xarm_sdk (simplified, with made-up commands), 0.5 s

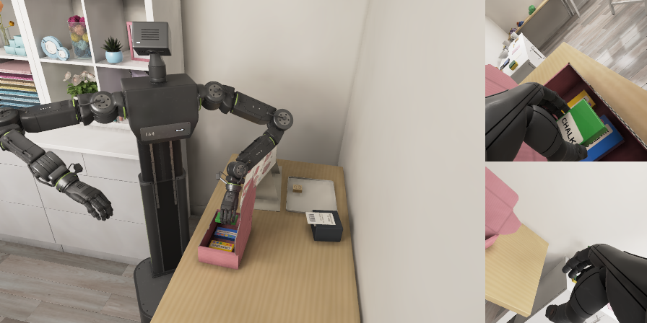R 462 -269 336, 24 24 -94, 66 67 33, 50, tips 13 8 104, 18 70 105, 4 71 105, -10 71 102, -23 72 91. L 339 169 101, -5 -2 -100, -80 60 3, 45, tips 13 -7 104, 17 -64 105, 3 -65 105, -11 -64 102, -23 -61 92. Base. Camera 1341 -203 979, -79 35 -50, 39 92 3
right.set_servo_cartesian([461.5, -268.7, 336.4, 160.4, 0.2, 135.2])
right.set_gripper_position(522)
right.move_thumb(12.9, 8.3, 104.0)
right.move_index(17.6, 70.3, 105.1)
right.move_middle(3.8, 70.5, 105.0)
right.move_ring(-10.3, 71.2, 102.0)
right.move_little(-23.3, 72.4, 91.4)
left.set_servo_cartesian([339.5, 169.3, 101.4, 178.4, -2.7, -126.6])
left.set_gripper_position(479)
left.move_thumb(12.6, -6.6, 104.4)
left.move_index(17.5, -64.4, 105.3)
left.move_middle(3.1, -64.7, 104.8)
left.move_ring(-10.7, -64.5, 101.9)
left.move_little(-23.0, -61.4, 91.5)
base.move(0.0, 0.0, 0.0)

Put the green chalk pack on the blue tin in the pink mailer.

right.set_servo_cartesian([461.8, -268.6, 336.3, 160.5, 0.1, 135.2])
right.set_gripper_position(521)
right.move_thumb(12.9, 8.4, 104.0)
right.move_index(17.6, 70.5, 105.1)
right.move_ring(-10.2, 71.3, 102.0)
left.set_servo_cartesian([343.3, 170.4, 35.0, 178.4, -2.7, -126.6])
left.set_gripper_position(270)
left.move_thumb(12.6, -19.6, 103.4)
left.move_index(17.5, -58.4, 104.3)
left.move_middle(3.1, -61.7, 103.8)
left.move_ring(-10.4, -61.6, 101.5)
left.move_little(-23.1, -61.2, 91.5)
